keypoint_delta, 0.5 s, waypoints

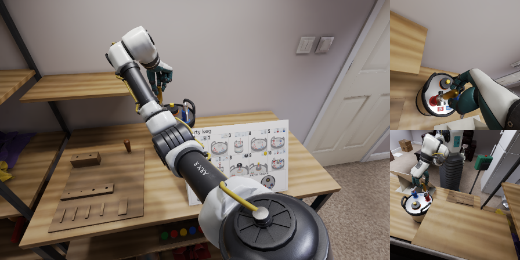R -135 348 675, 0 100 -1, 31 1 95, 21, tips 15 29 124, 24 65 126, 6 65 125, -10 42 56, -22 42 51. Base. Head -56 38. Camera 699, 1 63 78, 100 -2 0

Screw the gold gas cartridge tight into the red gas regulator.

R502499500545500510453500493t500499500i500501500m500501500r500499505l500499504 B500500500
